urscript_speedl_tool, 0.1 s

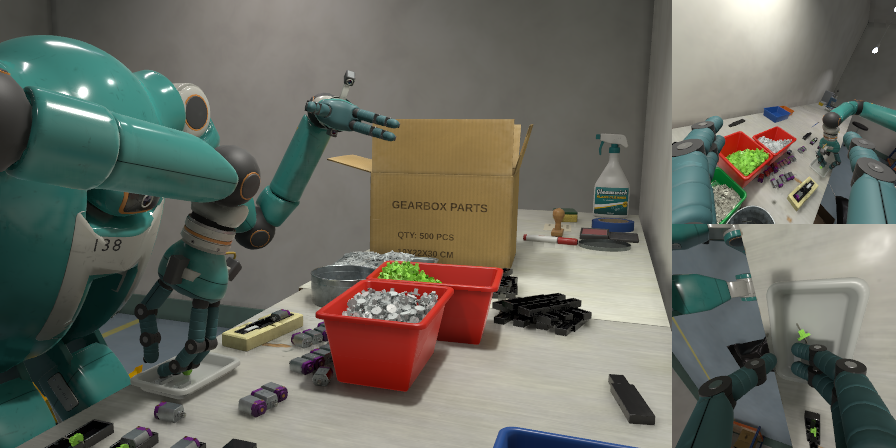R -208 285 768, -36 93 -2, 84 32 -44, 15, tips 0 -17 146, 12 16 147, -12 15 147. L 27 0 1153, 21 7 -97, -94 -27 -22, 126, tips 0 75 145, 12 -74 147, -12 -74 147. Camera 316, 0 16 99, 100 0 0

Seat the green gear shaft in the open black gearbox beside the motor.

speedl(in_tool([0.008, 0.021, -0.004, 0.04, 0.02, 0.05]), a=5) # right
rq_move(224) # right
set_thumb([0.000, 0.000, 0.000]) # right
set_index([0.000, 0.000, 0.000]) # right
set_middle([0.000, 0.000, 0.000]) # right
speedl(in_tool([0.000, 0.000, 0.000, 0.00, 0.00, 0.00]), a=5) # left
rq_move(0) # left
set_thumb([0.000, 0.000, 0.000]) # left
set_index([0.000, 0.000, 0.000]) # left
set_middle([0.000, 0.000, 0.000]) # left
